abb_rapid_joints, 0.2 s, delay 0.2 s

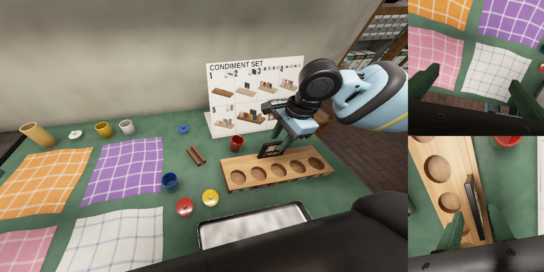R joints 111 66 -74 121 90 -99 -34, 436 -318 117, 1 -1 -100, 100 -3 1, 39. L joints 138 70 -72 124 117 -115 61, 359 330 280, -1 0 -100, 0 -100 0, 110. Torso joints 364. Base. Head -12 48. Camera 206 -16 463, 65 -14 -74, -21 -98 0
T_ROB_R: MoveAbsJ [111.3,66.1,-74.0,120.6,90.4,-98.8,-34.5], vmax, fine, tool0;
T_ROB_R: g_MoveTo 39.5;
T_ROB_L: MoveAbsJ [137.9,70.0,-71.5,123.6,116.8,-115.1,60.8], vmax, fine, tool0;
T_ROB_L: g_MoveTo 110.0;
Set_torso [364.2];
Set_base [0.0,0.0,0.0];
Set_head [-12.0,48.1];

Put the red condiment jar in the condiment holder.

T_ROB_R: MoveAbsJ [116.9,62.5,-74.1,118.2,94.3,-102.4,-23.5], vmax, fine, tool0;
T_ROB_R: g_MoveTo 46.5;
